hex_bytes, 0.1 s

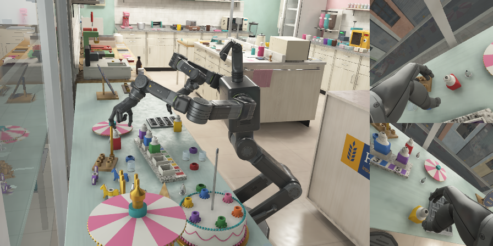R -12 610 1830, 0 100 -1, -100 0 -7, 57, tips 15 11 124, 24 83 125, 7 83 125, -10 40 66, -21 39 60. L -269 588 1533, 0 100 0, 89 0 45, 58, tips 14 -11 124, 24 -83 126, 6 -83 126, -10 -40 66, -21 -39 60. Base. Camera 724, 2 35 94, 100 -5 0

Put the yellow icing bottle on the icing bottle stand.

8007EF8A68017FE80E7367FE82A8008017EE8008017E97FF800800800800800800800800800800800800667800800800800800800800800800800800800800800800800800800
